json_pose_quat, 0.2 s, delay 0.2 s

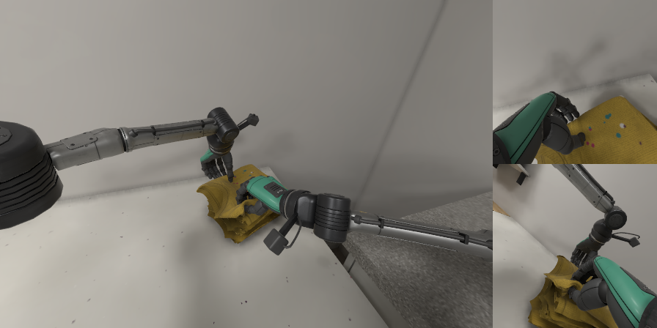R 514 -13 931, 38 37 -85, 68 50 53, 3, tips 16 42 122, 21 60 125, 3 60 125, -13 55 122, -28 57 109. L 665 44 918, -3 -21 -98, -80 -59 15, 31, tips 15 -24 124, 21 -69 126, 4 -71 125, -12 -69 122, -28 -72 109. Base. Head -2 22. Camera 172 -3 1272, 85 -3 -53, -3 -100 1
{"right": {"position": [0.514, -0.013, 0.931], "rotation": [0.094, 0.423, 0.862, 0.262], "gripper": 0.003, "thumb": [0.016, 0.042, 0.122], "index": [0.021, 0.060, 0.125], "middle": [0.003, 0.060, 0.125], "ring": [-0.013, 0.055, 0.122], "little": [-0.028, 0.057, 0.109]}, "left": {"position": [0.665, 0.044, 0.918], "rotation": [0.101, 0.890, -0.443, 0.034], "gripper": 0.031, "thumb": [0.015, -0.024, 0.124], "index": [0.021, -0.069, 0.126], "middle": [0.004, -0.071, 0.125], "ring": [-0.012, -0.069, 0.122], "little": [-0.028, -0.072, 0.109]}, "base": [0.000, 0.000, 0.000], "head": [-0.034, 0.385]}

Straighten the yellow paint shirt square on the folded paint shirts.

{"right": {"gripper": 0.000, "thumb": [0.017, 0.055, 0.117], "index": [0.020, 0.049, 0.121], "middle": [0.004, 0.055, 0.123], "ring": [-0.013, 0.054, 0.122], "little": [-0.027, 0.057, 0.109]}, "left": {"position": [0.661, 0.040, 0.918], "rotation": [0.114, 0.890, -0.441, 0.027], "gripper": 0.000, "thumb": [0.017, -0.047, 0.118], "index": [0.021, -0.057, 0.122], "middle": [0.004, -0.062, 0.123], "ring": [-0.012, -0.064, 0.122], "little": [-0.028, -0.065, 0.109]}}
